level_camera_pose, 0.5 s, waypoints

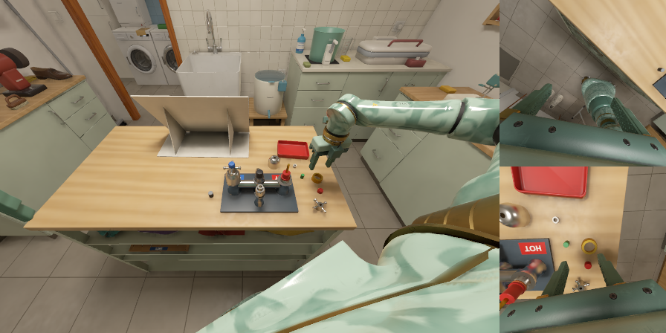R 254 444 404, -1 100 1, 98 0 19, 54. L -430 259 99, 0 100 0, 89 0 45, 110. Base. Head -27 48. Camera 539, 0 75 67, 100 0 0
R564611351499600501598500519054 L392565275500600500589500545110 B500500500 E500500

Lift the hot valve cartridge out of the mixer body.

R538588341500600500598500520039
